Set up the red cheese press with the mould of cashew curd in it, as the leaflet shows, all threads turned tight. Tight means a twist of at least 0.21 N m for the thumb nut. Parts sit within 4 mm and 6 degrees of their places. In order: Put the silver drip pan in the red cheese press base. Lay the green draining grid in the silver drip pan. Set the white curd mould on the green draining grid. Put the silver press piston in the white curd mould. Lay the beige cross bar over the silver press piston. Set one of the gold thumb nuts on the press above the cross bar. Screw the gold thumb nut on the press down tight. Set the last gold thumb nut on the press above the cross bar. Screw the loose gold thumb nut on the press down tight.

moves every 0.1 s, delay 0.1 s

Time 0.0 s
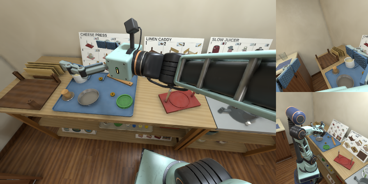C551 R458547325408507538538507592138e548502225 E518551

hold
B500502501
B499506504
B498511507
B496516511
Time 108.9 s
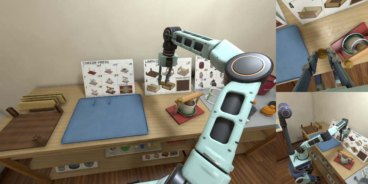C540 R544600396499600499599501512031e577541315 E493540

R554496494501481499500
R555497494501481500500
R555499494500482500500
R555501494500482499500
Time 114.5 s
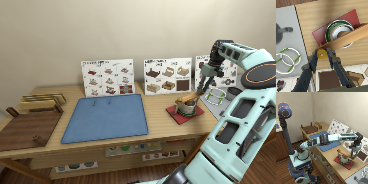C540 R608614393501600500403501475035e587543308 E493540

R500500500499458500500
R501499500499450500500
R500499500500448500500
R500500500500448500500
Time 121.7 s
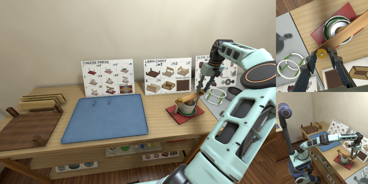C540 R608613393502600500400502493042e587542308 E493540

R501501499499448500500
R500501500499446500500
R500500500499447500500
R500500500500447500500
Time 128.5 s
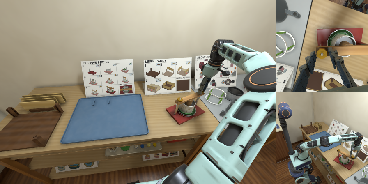C540 R608614393501600500430501428042e590545307 E493540

R501501500499447499500e509510499
R500500499499446500500
R500500500499447500500
R500500500500447500500
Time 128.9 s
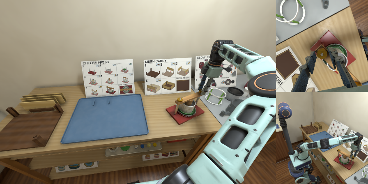C540 R608614393502600500504500400042e594549306 E493540

R500500500500447500500
R500500500499446500500
R499500500499446500500
R500501500500447500500
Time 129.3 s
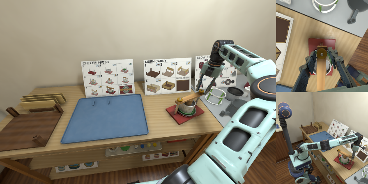C540 R608614393502600500576499435042e596552306 E493540

R501500500500447500500
R500500500499447500500
R500501500499446500500e505510501
R500500500500446500500
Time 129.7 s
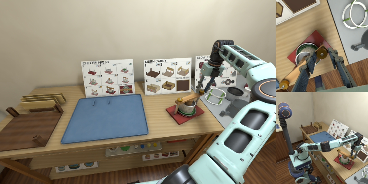C540 R608614393502600500600498510042e598555306 E493540

R500500499500447500500
R500500500499447500500
R500501501499447500500
R500501500500446500500
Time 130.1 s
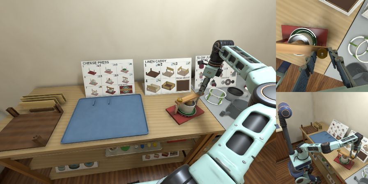C540 R609614393502600500561499580042e599558307 E493540

R500500499500446500500
R500499500500446500500e503508502
R499500501499447500500
R500501500499447500500
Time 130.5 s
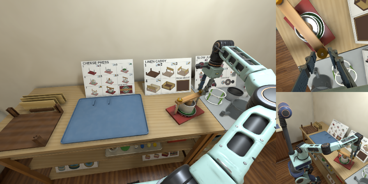C540 R608614393501600500483500599042e601561307 E493540

R500500500500447500500
R500500500500449500482
R500500500500463500500
R500500500500483500500
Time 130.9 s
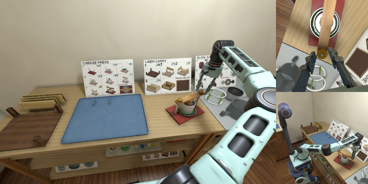C540 R608614393501600500418501557042e601563307 E493540

R500500500500515500500
R500500500500542500500e499499501
R500500500500553500500
R500500500500555500500
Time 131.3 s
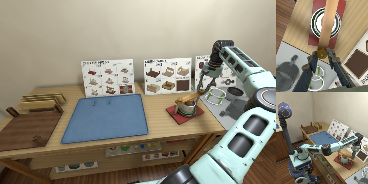C540 R608614393501600500427501569030e601563307 E493540

R500500500500555500490
R500500500500554500500
R500500500500555500500
R500500500501555500500
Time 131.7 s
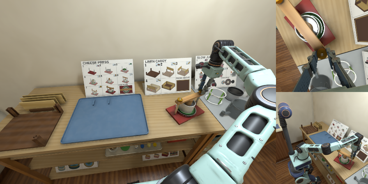C540 R608614393501600500502500600030e600560307 E493540

R500500500501554500500e499495498
R500500500501555500500
R500500500501555499500
R500500500501555499500
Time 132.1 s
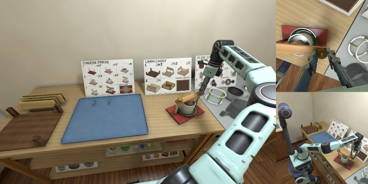C540 R608614393501600500575499566030e599558307 E493540

R500500500500555500500
R500500500500555500500
R500500500501554500500e498494499
R500500500501555500500
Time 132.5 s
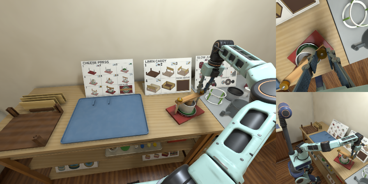C540 R608614393501600500599499488030e597554307 E493540

R500500500500555500500
R500500500500555500500
R500500500500555500500
R500499500500555500500
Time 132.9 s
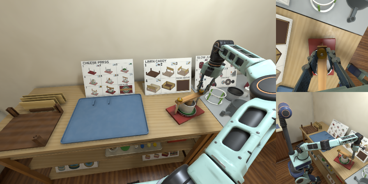C540 R608614393501600500557499418030e595551306 E493540

R500499500501555500500e497494500
R500499500501555500500
R500499500501555500500
R500499500501555499500
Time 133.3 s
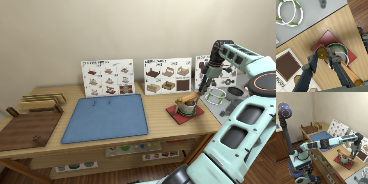C540 R608614393501600500478500402030e593548307 E493540

R500499500501554499500
R500499500501555500500
R500499500501555500500
R500499500501551499500
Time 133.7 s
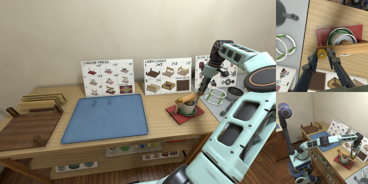C540 R608614393501600500413501451030e590545307 E493540

R500499500500531499500
R500499500500511500500
hold
hold
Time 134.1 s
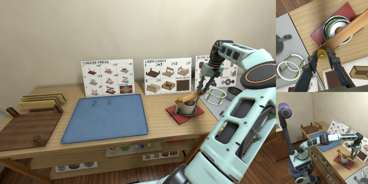C540 R608614392501600500400501498030e587543308 E493540

R500499500500498500512
R500499500500493500500
R500499500500475500500e506505498
R500501500500456500500
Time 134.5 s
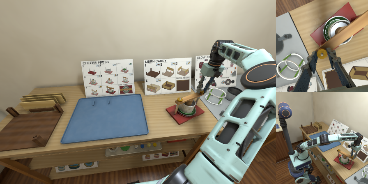C540 R608614393501600500400501493038e587543308 E493540

R501501500499448500500
R500500500499447499500
R499500500500447499500
R500500500500447500500
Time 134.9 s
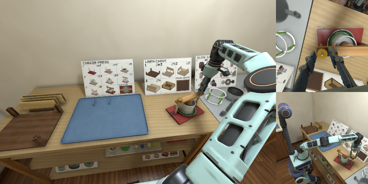C540 R608614393502600500430501428042e591546307 E493540

R500501500499446500500e509511500
R500501500499446500500
R500500500499447500500
R500499500500447500500
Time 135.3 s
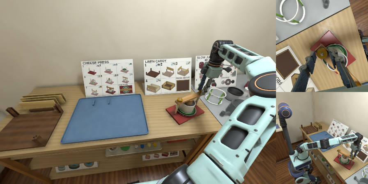C540 R608614393502600500505500400042e594549306 E493540

R500500500500446500500
R500500500499446500500
R500501500499446500500
R500501500500446500500
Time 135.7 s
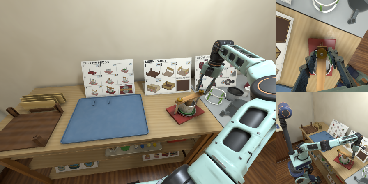C540 R608614393502600500576499435042e596552306 E493540

R500500500500447500500
R500500500499447500500e505510501
R500500500499447500500
R500500500500446500500
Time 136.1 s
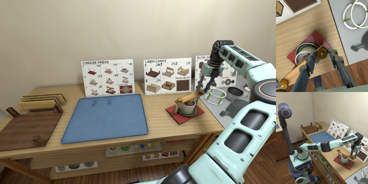C540 R608614393502600500599498511042e598556307 E493540

R500500499500446500500
R500500500500446500500
R500501500499447500500
R500500500499446500500
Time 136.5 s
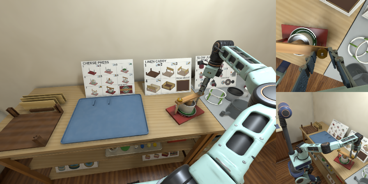C540 R608614393502600500559499581042e600559306 E493540

R500500500500447500500e503508501
R500500500500446500500
R500501500499447500500
R499500500499449500482
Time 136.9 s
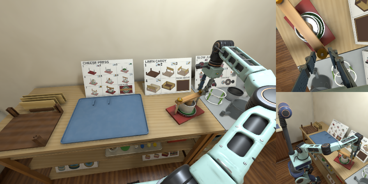C540 R608614393501600500481500598042e601561307 E493540

R500500500500463500500
R500500500500484500500
R500500500500514500500
R500500500500541500500
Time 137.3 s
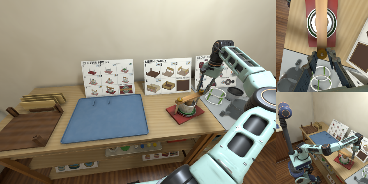C540 R608614393501600500434501575032e601563307 E493540

R500500500500553500500e499497499
R500500500501555500500
R500500500501555500490
R500500500500554500500
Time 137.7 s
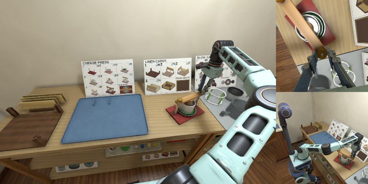C540 R608614393501600500499500600031e600561307 E493540

R500500500500555500500
R500500500500555500500
R500500500501555500500e499495498
R500500500501555499500
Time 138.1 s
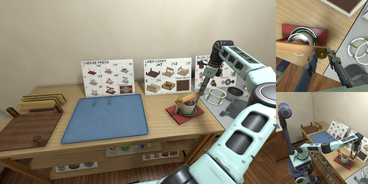C540 R608614393501600500573499568031e599558307 E493540

R500500500500555499500
R500500500500555500500
R500500500501555500500
R500500500501554500500
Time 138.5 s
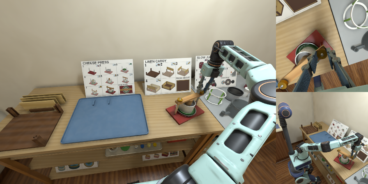C540 R608614393501600500600499491031e598555306 E493540

R500500500500555500500
R500500500500555500500e496495501
R500500500500554500500
R500500500500555500500
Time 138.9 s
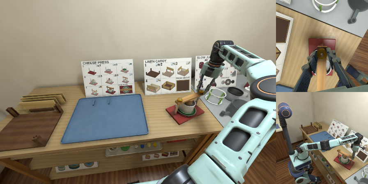C540 R609614393502600500561499421031e596552306 E493540

R500500500501555500500
R500500500501555500500
R500500500501554500500
R500499500501554500500
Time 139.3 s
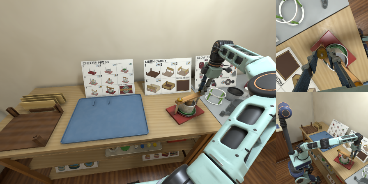C540 R608614393502600500482500402031e593548307 E493540

R500499501500554500500e494495502
R500499501500555500490
R500500501501556500490
R500500500501552500490
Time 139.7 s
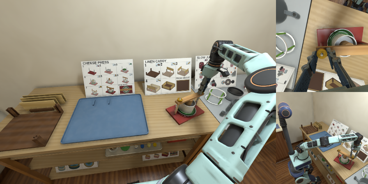C540 R608614393502600500416501446032e590545307 E493540

R500500500500532500490
R500500500500512500500
R500500500500503500500
hold
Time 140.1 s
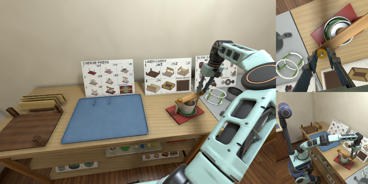C540 R608614393502600500400502493031e588543308 E493540

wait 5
R500501499
hold
hold
R500501499500500500513
hold
R500500500
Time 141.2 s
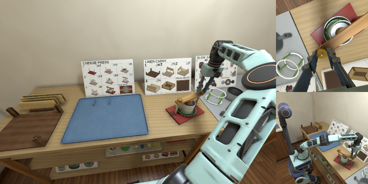C540 R608615393502600500400502493033e588543307 E493540

hold
hold
hold
R500486499500500500504
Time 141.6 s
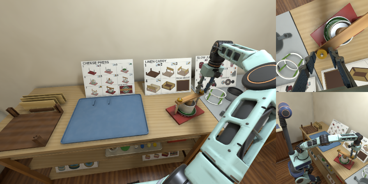C540 R608615393502600500400502493044e588543307 E493540

R501471496500501500519
R502461486
R503460476500500500519
R504467475
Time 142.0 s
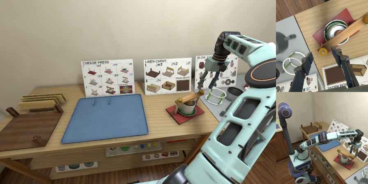C540 R609602388502600500400502494066e586539305 E493540

R503477480e500489483
R501489490
hold
hold
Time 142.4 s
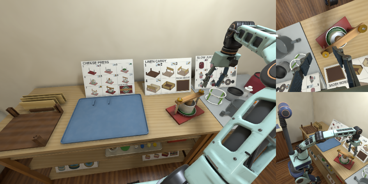C540 R610593381502600500400502494070e586533297 E493540

R500501500
hold
hold
hold
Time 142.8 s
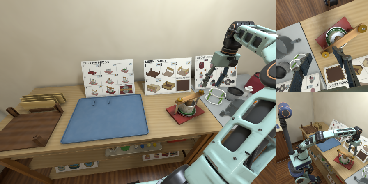C540 R610593381502600500400502494070e586533297 E493540

hold
hold
hold
hold
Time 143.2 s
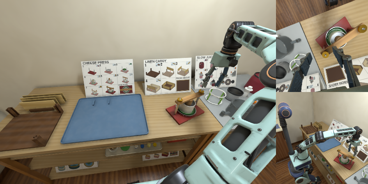C540 R610593381502600500400502494070e586533298 E493540

done
